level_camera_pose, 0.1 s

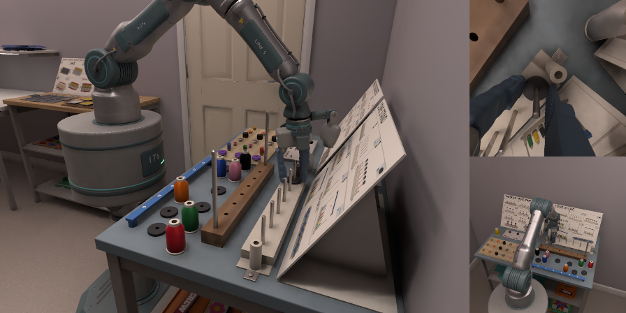R 190 357 748, 13 99 1, 99 -13 4, 39. Base. Camera 395, 0 37 93, 100 -1 0
R548589437513599501599487504039 B500500500

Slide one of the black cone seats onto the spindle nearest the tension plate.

R548589437513599500599487504050
